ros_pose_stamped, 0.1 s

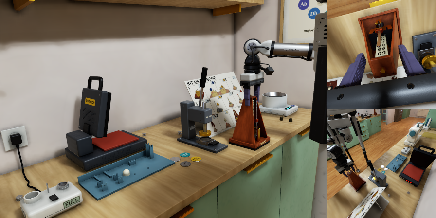R 687 -39 190, 0 0 -100, -46 89 0, 60. Camera -248 562 446, 95 -22 -24, -24 -97 -7
pose: {position: {x: 0.6875, y: -0.0387, z: 0.1904}, orientation: {x: 0.238, y: -0.971, z: -0.002, w: 0.000}}
gripper: {position: 0.0603}

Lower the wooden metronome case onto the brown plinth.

pose: {position: {x: 0.6875, y: -0.0387, z: 0.1909}, orientation: {x: 0.238, y: -0.971, z: -0.003, w: 0.001}}
gripper: {position: 0.0655}
